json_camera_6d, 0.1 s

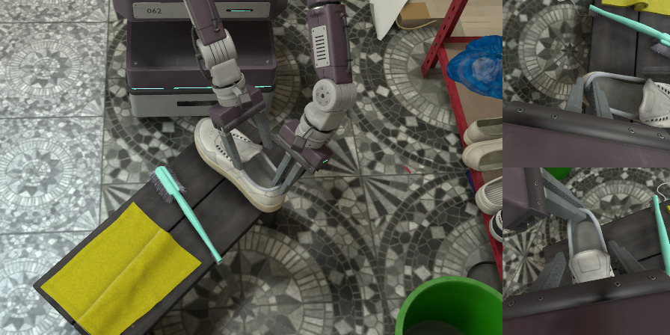R 4 -30 1432, 28 78 56, -75 54 -38, 76. L 65 39 1418, -37 69 62, -68 -66 33, 13. Camera 1332, 7 -50 -86
{"right": {"position": [0.004, -0.030, 1.432], "rotation": [0.598, 0.320, -0.735, -0.752, 0.539, -0.378], "gripper": 0.076}, "left": {"position": [0.065, 0.039, 1.418], "rotation": [-0.636, 0.295, -0.713, -0.675, -0.660, 0.329], "gripper": 0.013}}

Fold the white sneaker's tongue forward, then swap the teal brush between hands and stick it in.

{"right": {"position": [0.004, -0.030, 1.432], "rotation": [0.598, 0.319, -0.735, -0.752, 0.539, -0.379], "gripper": 0.036}, "left": {"position": [0.065, 0.039, 1.418], "rotation": [-0.639, 0.293, -0.712, -0.672, -0.662, 0.331], "gripper": 0.009}}
